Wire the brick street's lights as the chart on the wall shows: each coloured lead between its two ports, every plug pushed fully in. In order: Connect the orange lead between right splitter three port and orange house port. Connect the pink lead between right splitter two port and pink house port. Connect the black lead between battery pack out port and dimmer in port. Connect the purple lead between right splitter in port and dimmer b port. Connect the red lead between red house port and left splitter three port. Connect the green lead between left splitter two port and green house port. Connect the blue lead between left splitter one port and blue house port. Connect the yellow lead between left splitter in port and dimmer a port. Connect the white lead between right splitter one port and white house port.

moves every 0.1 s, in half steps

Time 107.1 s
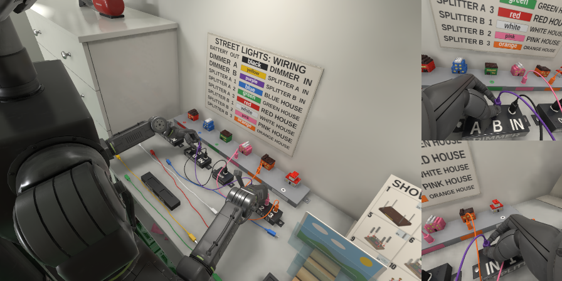C538 R542660390486566574599505514002t512528604i513547606m506538553r492536547l482535543e483635291 L491661443560568458444498417002t513471605i514451605m505462553r492464547l482465542e392637396

hold
hold
hold
R498502500t502515495i503485494 L498502498t503486495i502513496m500500501l500500501
R496504500t503524490i505476488m500500501r500500501l500500501 L498504498t504476490i504522490
R496508500t504531485i506469482 L498506496t505469484i506529484
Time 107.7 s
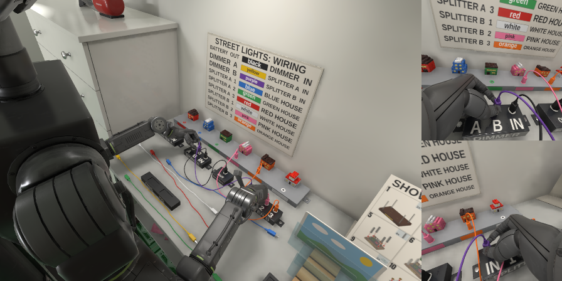C538 R542660390486566574599505514002t512528604i514547606m506538553r492536547l482535543e483636291 L491661443560568458444498417002t514471605i514451606m505462553r492464547l482465543e392637396

R496510498t504531484i505469481m499500500 L498510496i506529483
R498514498m500500499r499500500 L498512496t505469484i507530483
R498516498l500500499 L498514496t504470484m500500499
R500514500 L500516496l500500499
R498516500 L500516496
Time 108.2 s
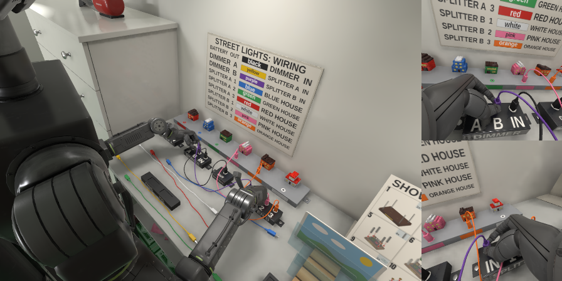C538 R542662390487565575599505514001t512529604i514546605m506538553r491536548l481535543e482636291 L490662443560568458444498417000t514470604i513452605m505462553r492464547l481465543e392637396

R498516500498500502500 L500514498
R498518500 L500514498
R498518500 L500514496
R498520500 L500516496
R498520500 L500518496
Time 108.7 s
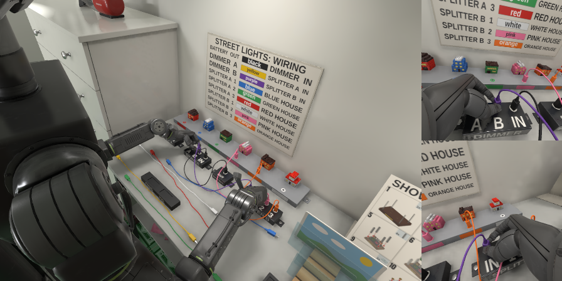C538 R542662390486565575599505514001t513529604i515547605m506538553r491536548l481535542e482635292 L490663443561568458444499417000t515469604i513451605m505462552r492464547l481465542e392637396

R498522502 L500518496
R498522502 L500520496
R496522502 Lt501471484i507530482
hold
R496516500 L500518494
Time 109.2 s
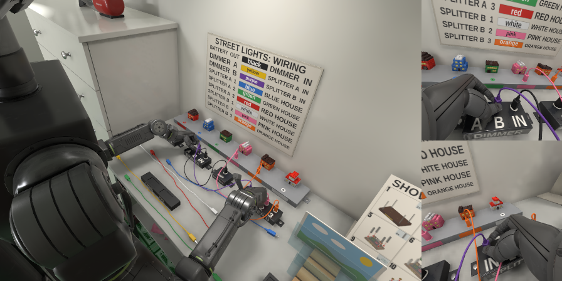C538 R542664390486565575599505514001t513529604i515547606m506538553r491536548l481535542e482636292 L490664443561567458445499417000t517469604i513452605m505462552r492464547l481465542e392637396

hold
hold
hold
L502516496
L502516498
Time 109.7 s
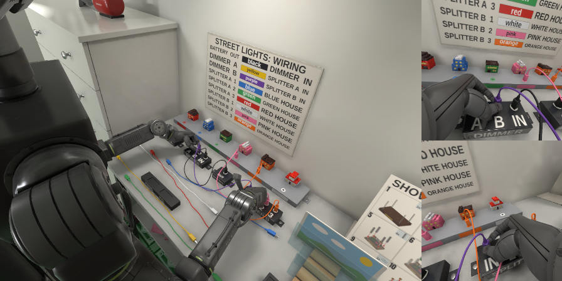C538 R542664390487565575599505514001t513529604i515547606m506538553r491536548l481535542e482636292 L490664443561567458445499417000t518469604i513451605m505462552r492464547l481465542e392637396

hold
L500516498
L500516498
L500518500
hold
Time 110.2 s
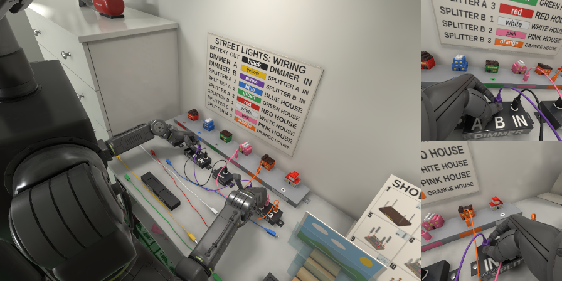C538 R542664390487565575599505514001t514529604i515547606m506538553r491536548l481535542e482636292 L490664444561567458444499417000t519469604i513452605m505462552r492464547l481465542e392637397

L502516498
hold
L502516496
hold
hold
L500508498500500502500t498484494i503516493
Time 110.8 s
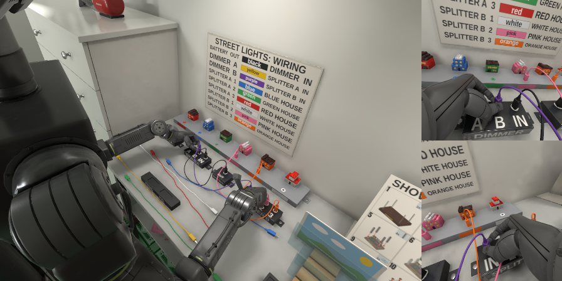C538 R542664390487565575599505514001t514529604i515547606m506538553r491536548l481535542e482636292 L490664444561567458444499417000t520469604i513452605m505462552r492464547l481465542e392637397

L500500498500500500500t500501500i500501500
L500496498i500499500
L502492498t500501500i500499500
L502486498498500502500t500501500i500498500
L502482496t500502500i500498500
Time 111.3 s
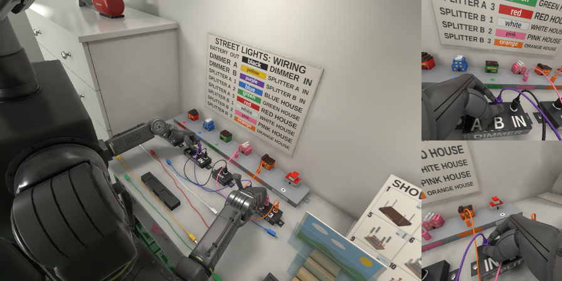C538 R542664390486565575599505514001t514529604i515547606m506538553r491536548l481535542e482636292 L490663443561568458444498417005t520473604i513449605m505462552r492464547l481465542e392637396

L502484498t500504499i500497499
Lt500503500
Lt499502500m500500501
Lt492499501i499500501m500501510r500502508l501502508
Lt493496501
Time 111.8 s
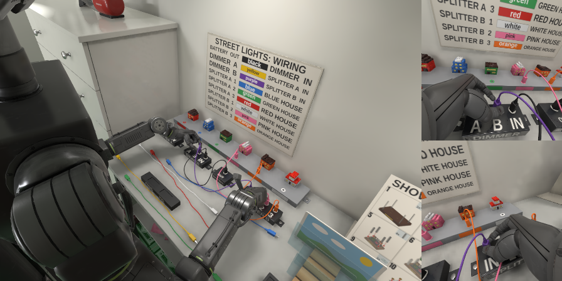C538 R542664390486565575599505514001t514529604i515547606m506538553r491536548l481535542e482636292 L491661443560568458444498417008t516475605i513446605m505463558r492466551l482467546e392637396

Li500502500
Lt498494500i500505500
Lt499494499
Lt500497499i501504500
Lt500492498i501507498
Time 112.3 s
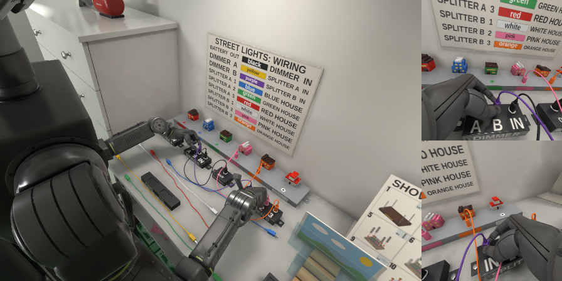C538 R542664390486565575599505514001t514529604i515547606m506538553r491536548l481535542e482636292 L491661443560568458444498417003t513471605i513449606m505463562r492466555l482467550e392637396

Lt502481492i503518492m500500498r500500498l500500498
L500500498t504470485i506527485m500500497
Lt504469483i506529483r500500497l501500498
Lt504469484m500500497l501500498
Lr500500498
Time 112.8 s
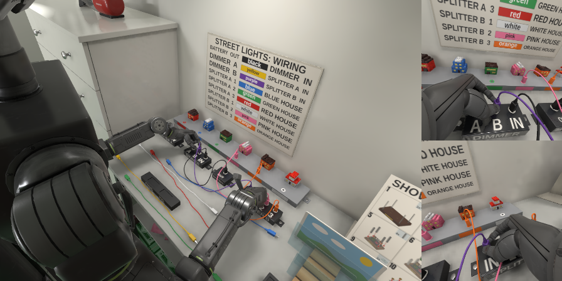C538 R542664390486565575599505514001t514529604i515547606m506538553r491536548l481535542e482636292 L491661443560568458444498417000t512469604i513450605m505463559r492466553l483467548e392637396

Lm500500497r500500498l500500498
L500504498r500500498l500500498
L498506498
L498510498t505470484m500500498r500500498l500500498
L500514498
L500516498
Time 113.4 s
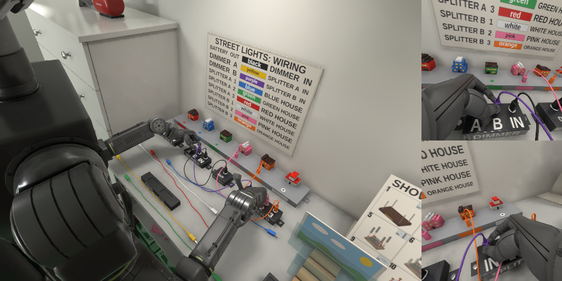C538 R542664390486565575599505514001t514529604i515547606m506538553r491536548l481535542e482636292 L490662443561567458445498417000t513469604i514451605m505463555r492466549l482467545e392637396

L500516498m500500498r500499499l500499499
L500516498
L502518498
L502518496m500499499r499499499l500499499
L502520496
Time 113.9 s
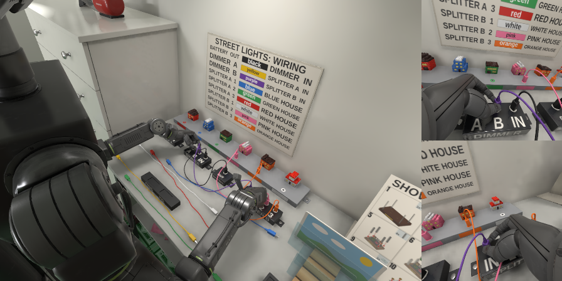C538 R542664390487565575599505514001t514529604i515547606m506538553r491536548l481535542e482636292 L490663443561567458445498417000t515469604i514451605m506463553r492465548l482466544e392637396

L502518496
L500516496
L500518496r500499499
L502520496
hold
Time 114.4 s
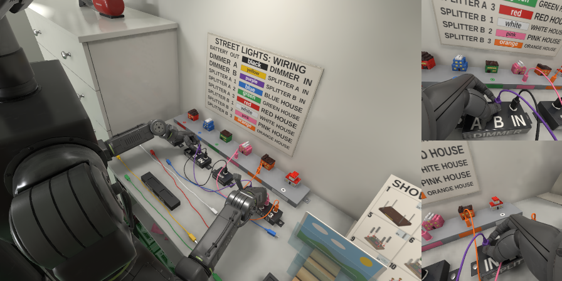C538 R542664390487565575599505514001t514529604i515547606m506538553r491536548l481535542e482636292 L490664443561567458445499417000t515468604i514450605m506462553r491464547l482465543e392637396

hold
hold
R498506500t503530486r500501499 L500508498t500476489i503523489
R500500498500500500500t501522491i503477488m500499502r500500501l501500501 L500498498500500500500t500492497i501508497
R500498498t500506498i500495497m500500505r500500503l501498505 L500496498t500501500i499500500
R498498498t499494500i498508499m500499509r501497506l500499505 Lt500501500i499499500
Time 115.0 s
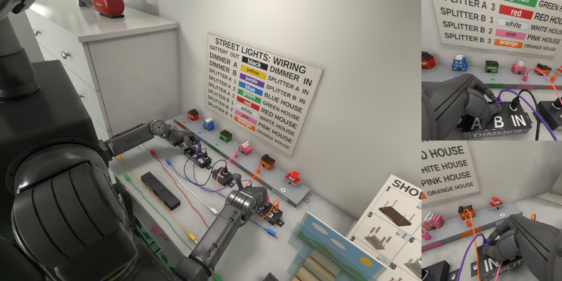C538 R542663390487565575599505514001t513529604i515547606m506537554r491536548l482535543e482636292 L490664443561567458445499417001t516469604i515449605m506462553r491464547l482465543e391637396

R498498498t499492500i498510500r501498506l501498506 Lt500502500i500499500
Rt499492500i498511500m500499504r500499504 Lt500502500i500498500
Ri499506500m499500502r500500502 Lt499507500i500495500m500500501r500501501l500500501
Rt500499500i500501500r500500502l500500501 Lt498507500i499493500m500501504r500502503l501502502
Rr500500501 Li499496500m500500505r500501505l500502504
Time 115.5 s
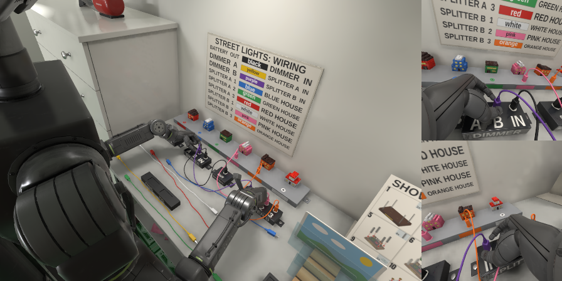C538 R542663390487565575599505514014t512520604i512558605m505536562r492534555l482533550e482636291 L490663443561567458445499417011t515476604i514444605m506462554r492465548l482466544e391637396

Li499499500m500500505l500501503
R500496498t500500501i500500501 L498496500t499502500i499500500m500500505r500500502l500500502
R500484494i500501500 L496484500m500500502r500500502l500500501
R500466488496498498500 L492466502t499501500m500500502l500500501
R500440484486496490500 L490436502502500500500r500500502l500500501
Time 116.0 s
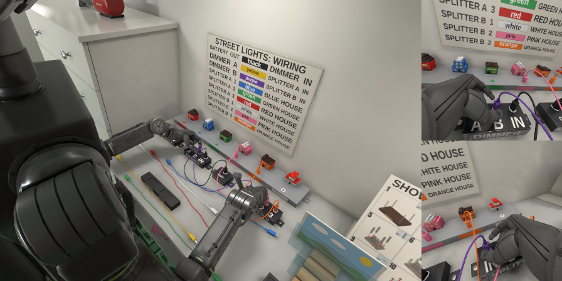C538 R542662389487565575599505514014t512521605i513558606m505536563r492534555l482533550e482636291 L490662443561567458445499417015t513479604i512442605m506462560r492466552l482467547e391637396

R500420480476492482500 L488412502506500498500r500500502l501500501
R494422480474494476500 L488404496518502496500m500500501l501500501
R486438478476498474500e512496488 L492410490532502491500l501500501
R475462466481502472500 L502428476542504493500r500500501l500500501
R471480455485508470500 L513444466546506497500m500501501l500500501
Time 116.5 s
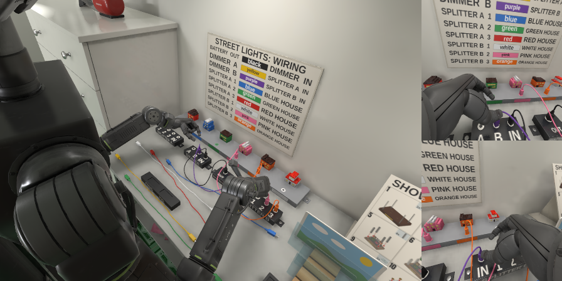C538 R541649385495578563598492516014t512521605i513559605m505537563r492534555l482533550e484635288 L488645443563571467444512418015t513479604i512442605m506463561r492466555l482467549e388637396

R473492446489512468500 L513462464544506505500l500500501
R479496446491514468500 L509478472540506509500
R487498460494512474500 L504490482530504511500
R494500476496510482500 L500496490520502510500
L500498496512502506500
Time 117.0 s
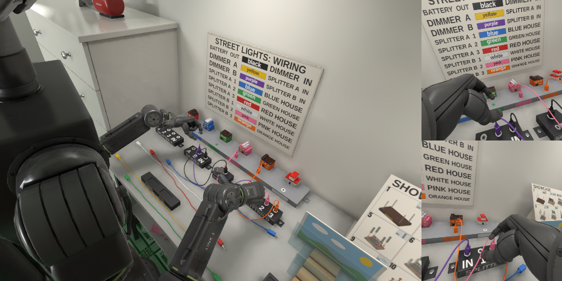C538 R538648376514580558596476510014t512521605i513559605m505537563r492534555l482533550e475637282 L490641438558579484441528425014t513479604i512442605m506464562r492466555l482467550e389638393

R500500496498502494500 L498498498
hold
hold
hold
R498498498
R498490498e500490500 L500490498e504492496
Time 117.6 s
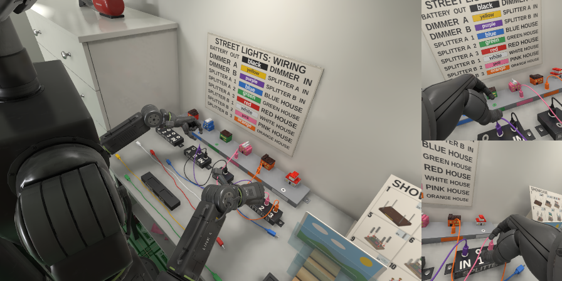C538 R538648375518580557596472509014t512521605i513559605m505537563r492534555l482533550e474637282 L490640438557581486440530426014t513479604i512442605m506464562r492466555l482467550e389637393

R498476498e500476500 L500476498e504476496
R498462498e500462500 L500462498e504464498
R498462498e500462500 L498462498e502462500
Re500474500 L498474500e500474500
hold
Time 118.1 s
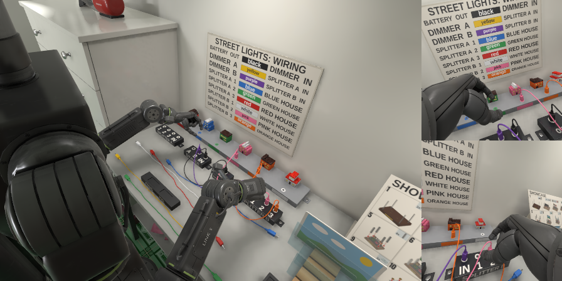C538 R538643375518580557596472509014t512521605i513559605m505537563r492534555l482533550e474631282 L490635438557581486440530426014t513479604i512442605m506464562r492466555l482467550e389632393

hold
hold
hold
B500500501
L498498498 B500502509
B500506523
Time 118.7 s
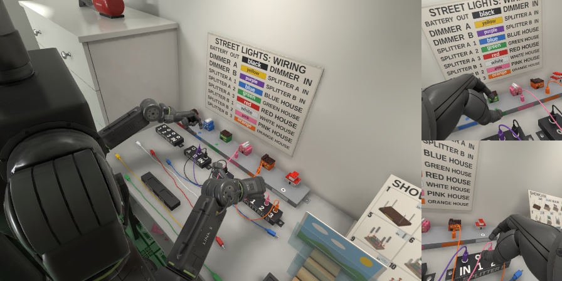C538 R538642376517580557596473510014t512521605i513559605m505537563r492534555l482533550e474631283 L489634439557581487440530426014t513479604i512442605m506464562r492466555l482467550e389632393

B500510539
B500514553
B501517563
B501518569
R498498500 B500518570
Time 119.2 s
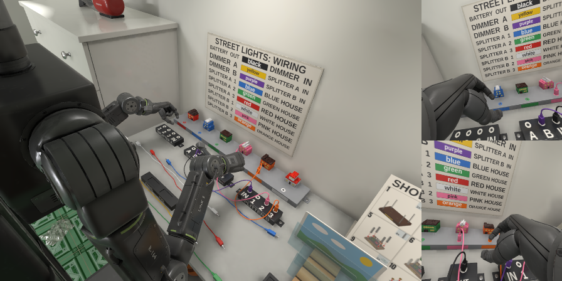C538 R521642406505580559592473529014t512521605i513559605m505537563r492534555l482533550e477631301 L461634458558581498456530415014t513479604i512442605m506464562r492466555l482467550e371632393

B500517565
B500514556
B500511544
B500508529
B500504513
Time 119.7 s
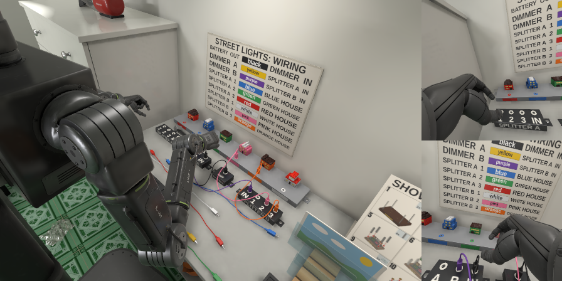C538 R499642430495580559585472545014t512521605i513559605m505537563r492534555l482533550e476631319 L431634470558581509473530409014t513479604i512442605m506464562r492466555l482467550e355632389

hold
hold
hold
hold
hold
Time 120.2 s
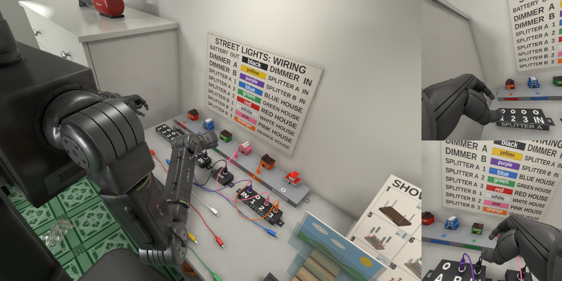C538 R499642430494580559585473546014t512521605i513559605m505537563r492534555l482533550e476631320 L430634470558581509473530408014t513479604i512442605m506464562r492466555l482467550e355632389

R502498492498500496500
R508498484494500492500 L500498498502500502500
R515498466486498484500 L502498494508502510500
R521496448478496474500 L504498490516502520500
R527498423471496469500 L508496484523504532500
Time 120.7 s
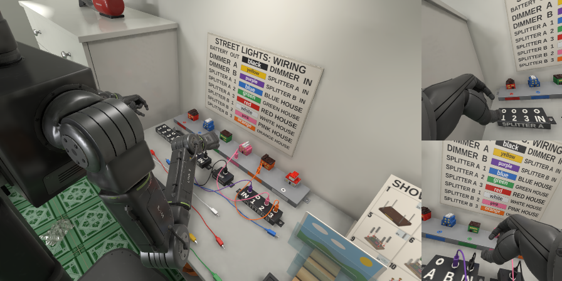C538 R501642426500584554582469548014t512521605i513559605m505537563r492534555l482533550e478630317 L430634470554583512471532410014t513479604i512442605m506464562r492466555l482467550e355632389

R530498405467496465500 L512496476527506538500e498500506
R532500387465498467500 L513494470529506541500e492496514
R532504375463498467500 L515496464527506544500e494498512
R532510367461500469500 L517496460527506544500
R529518363459500469500e530448397 L519498456525508546500
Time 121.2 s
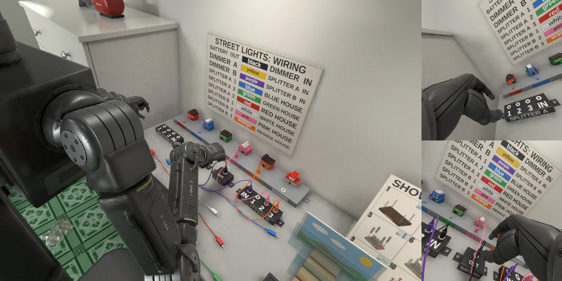C538 R508643404519592534573463557014t512521605i513559605m505537563r492534555l482533550e485625300 L432634464531592526458537417014t513479604i512442605m506464562r492466555l482467550e355631390

R529526361459502471500 L521502454523508546500
R527532359457504473500 L521508454521510546500
R527538361458508475500 L519518454519510546500
R525544364456510477500e489452420 L519530454519510548500
R522550368456512481500e453472433 L519546454517510548500
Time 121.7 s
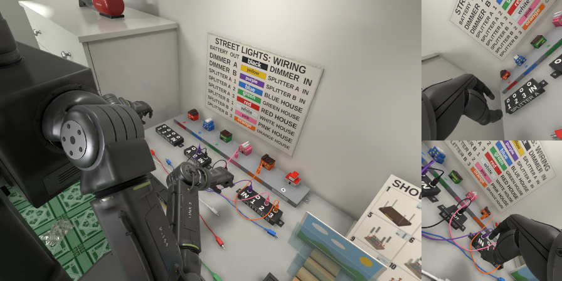C538 R515649376537593508569467565014t512521605i513559605m505537563r492534555l482533550e487614282 L436637456503592539442533426014t513479604i512442605m506464562r492466555l482467550e359632389

R516554374454514483500e417492446 L519562454515510548500
R504556384452516485500e391512466 L519578456513510548500
R492554398450518487500e382522486 L517592458511510550500
R480550416450520491500e380534512 L515596466511512550500e528504479
R473544436450522495500e383542534 L513592470509512550500
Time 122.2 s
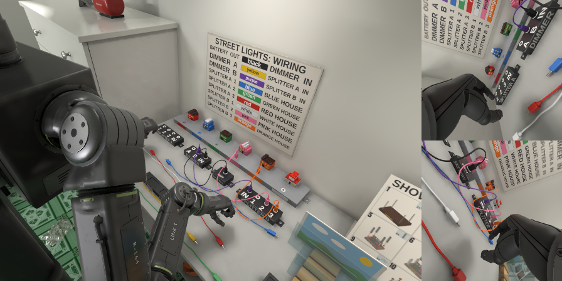C538 R517659354545586475573481566014t512521605i513559605m505537563r492534555l482533550e469615275 L439652448476584548428518433014t513479604i512442605m506464562r492466555l482467550e363633386

R471538455452522499500e395546550 L512580478507512544500
R471530471458520501500e411542558 L508564484505510538500
R476522482468514503500e431532551 L504548490502508526500
R482514488478510502500e449522539 L502534494500504516500
R488508492486506502500e468512523 L500520498
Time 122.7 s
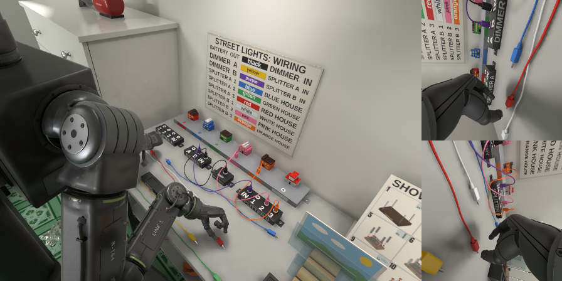C538 R512665346540576449580498560014t512521605i513559605m505537563r492534555l482533550e452622283 L440664445459575553422501438014t513479604i512442605m506464562r492466555l482467550e368633385

hold
hold
hold
hold
R498504500 L498504498500502500500
R498508500 L498508498500504500500
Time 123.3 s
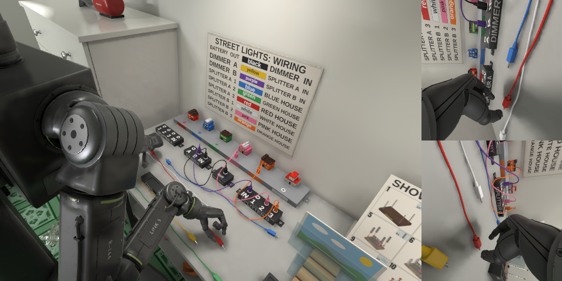C538 R511666346539574446581500559014t512521605i513559605m505537563r492534555l482533550e450623285 L440666445459574552422500438014t513479604i512442605m506464562r492466555l482467550e368633385

R498516500 L498516498500506502500
R498520500 L500520498
R498524500502500500500 L500524498
R498524500t500505499i499498500 L500524500500502500500t500497500i500503500
R498520500t501507499i500496500 L500520500t500495500i501505500
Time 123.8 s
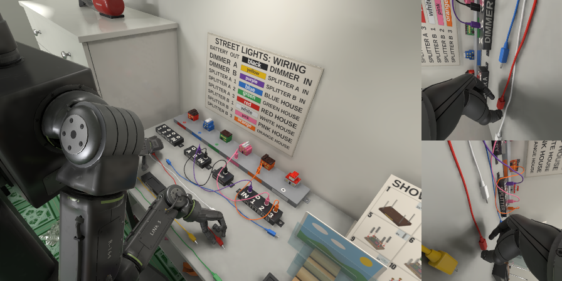C538 R511670346539574446581500559013t512522605i513558605m505537563r492534555l482533550e450623286 L440670445459574554420500440014t513479604i512442605m506464562r492466555l482467550e368633385

R498514500t500506500i500495500 L498514500i501505500
Rt500504500i500495500 Lt500496500i501505500
Rt500503500i500495500 Lt500496500i500505500
Rt500505500i500495500 Lt500496500i500505500
Ri501495500 Lt499496500i500505500
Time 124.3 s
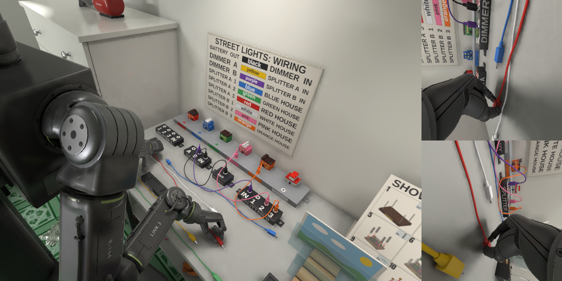C538 R511672346539575446581500559003t513529605i513552606m505537563r492534555l482533550e450623286 L440672445460574554420500440004t513473605i513450606m506464562r492466555l482467550e368633385

Rt500501500i500499500 Lt500499499i500502499
Rt501504498i501495498m500500499 Lt500495498i501506498m500500499r500500499
Rt501509496i501490496m500500497r500500498l500500498 Lt501490497i502510496m500500497r500500497l500500498
Rt501510496i502489496l501500498 Lt501489497l501500498
Rt501510497m500500497r500500497 Lm500500497
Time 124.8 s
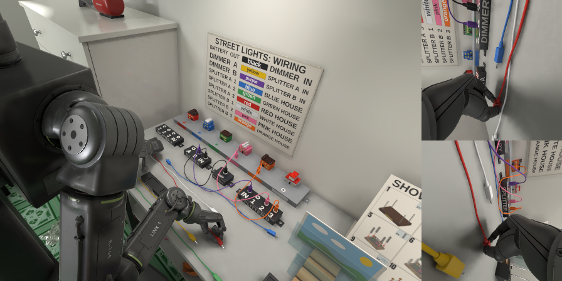C538 R511672346539575446581500559001t513530604i513550605m505537561r492534554l482533549e450623286 L440672445460574554420500440002t513471604i514451605m506463560r492466553l482467548e368633385

Rm500500497l501500498 Li501510497m500500497r500500498l501499498
Rr500500498 Lr500500498l500500498
R498494498504498496500m500500497r500500498l500500498 L498494500502500496500m500500497r500500498l500500498
R498486498510494494500 L498484498504498492500
R496472498518488488500m500500497r500500498l500500498 L498468498508496484500i502510496m500500497r500500498l500500498
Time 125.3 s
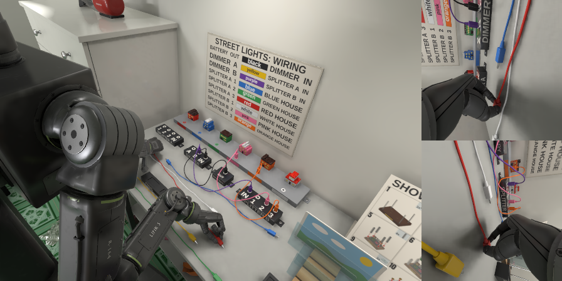C538 R511671346541575448580498560001t513530604i514550605m505537557r492534551l482533546e450622285 L440671445461574554420501440002t513471604i513451606m506463556r492466551l482467546e367633385

R494460498528482485500 L496452498512494474500
R490448498534478483500m500500498r500500498l500501498 L494440498515492466500
R488438502540474485500 L492430500517492458500m500499498r500499498l500499499
R480432508542474487500m500501498r500501498 L492424506517494454500e454496501
R474428518544472491500 L492422512517494452500e454494507
